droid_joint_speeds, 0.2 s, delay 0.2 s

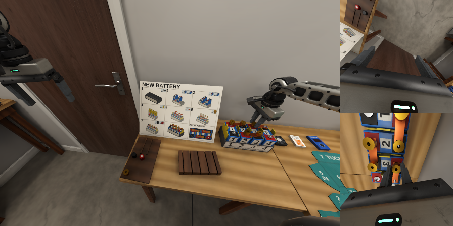R joints 79 74 -92 79 -91 77 -85, 429 -501 121, 0 0 -100, 100 0 0, 22. L joints 108 53 -94 83 -80 101 -149, 490 320 322, 0 0 -100, 0 100 0, 110. Torso joints 461. Base. Camera 122 -14 540, 73 -13 -67, -17 -98 0

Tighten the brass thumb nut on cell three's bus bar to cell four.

[0.12, 0.00, -0.14, 0.01, 0.03, -0.02, 1.60, 0.93, 0.01, 0.00, 0.00, -0.01, 0.00, 0.01, 0.00, 0.00, -0.004, 0.000, 0.000, 0.00]
